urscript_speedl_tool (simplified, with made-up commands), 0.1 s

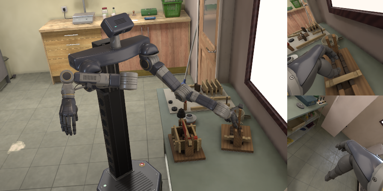R -386 757 1136, 0 100 0, 8 0 -100, 96, tips 15 -12 123, 21 106 124, 4 106 125, -13 107 122, -28 104 102. L 496 1005 1423, 44 90 -4, -20 5 -98, 27, tips 15 -25 124, 24 -68 125, 6 -68 125, -10 -40 66, -21 -40 59. Base. Camera 1908, -3 48 88, 100 7 0

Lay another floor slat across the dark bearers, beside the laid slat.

right: speedl(in_tool([0.000, 0.000, 0.000, 0.00, 0.00, 0.00]), a=5)
right: rq_move(0)
right: set_thumb([0.000, 0.000, 0.000])
right: set_index([0.000, 0.000, 0.000])
right: set_middle([0.000, 0.000, 0.000])
right: set_ring([0.000, 0.000, 0.000])
right: set_little([0.000, 0.000, 0.000])
left: speedl(in_tool([0.162, -0.136, -0.090, 0.16, -0.11, 0.13]), a=5)
left: rq_move(181)
left: set_thumb([0.000, 0.000, 0.000])
left: set_index([0.000, 0.000, 0.000])
left: set_middle([0.000, 0.000, 0.000])
left: set_ring([0.000, 0.000, 0.000])
left: set_little([0.000, 0.000, 0.000])
set_base([0.000, 0.000, 0.00])
